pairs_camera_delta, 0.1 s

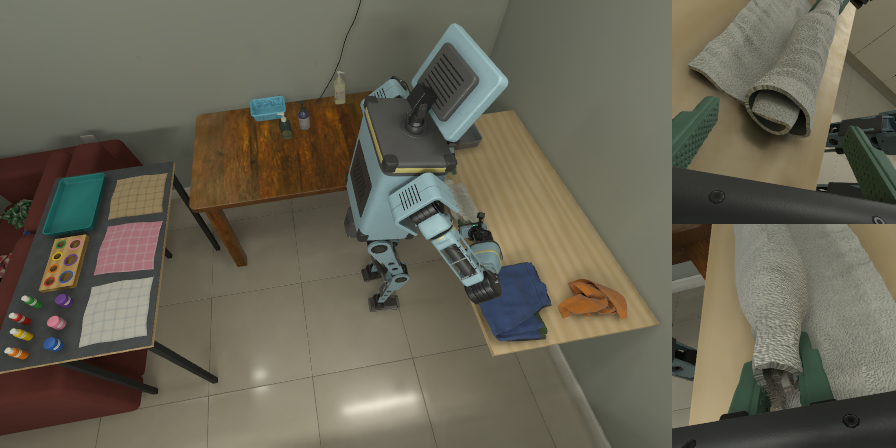R 589 -11 1639, -10 -39 91, 99 -16 4, 19. L 548 -255 1752, 15 99 -3, -87 11 -48, 101. Base. Camera 2207, -4 -55 -83

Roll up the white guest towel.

R: position x=+0 y=+0 z=+0 rotation rx=+0.0 ry=+0.0 rz=-0.1 grip=-8 | L: position x=+0 y=+7 z=-5 rotation rx=+0.4 ry=+3.3 rz=+0.1 | base forward=+0 left=+0 turn_left=+0.0
